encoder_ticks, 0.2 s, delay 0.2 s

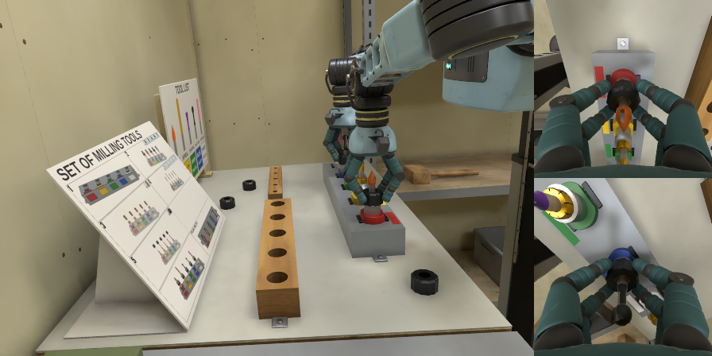R joints 65 62 -80 135 73 -89 107, 332 -186 113, 0 0 -100, 82 -57 0, 24, tips 19 -21 130, 19 19 131, -19 19 130, -19 -19 130. L joints 94 44 -109 132 81 -76 -91, 325 113 112, 0 0 -100, 100 1 0, 29, tips 20 23 130, 19 -22 131, -19 -19 130, -19 20 130. Torso joints 717. Base. Camera 474 827 376, 7 -95 -29, -100 -5 -9
2788,2756,1138,3587,2880,1032,3263,24,19,-21,130,19,19,131,-19,19,130,-19,-19,130,3118,2553,807,3549,2969,1184,1008,29,20,23,130,19,-22,131,-19,-19,130,-19,20,130,717,0,0,2048

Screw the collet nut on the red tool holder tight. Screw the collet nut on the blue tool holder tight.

2849,2767,1203,3607,2987,971,3279,52,18,-33,131,19,34,131,-19,36,130,-19,-36,130,3157,2567,850,3566,3034,1145,1017,52,18,34,131,19,-35,131,-19,-34,131,-19,34,131,717,0,0,2048
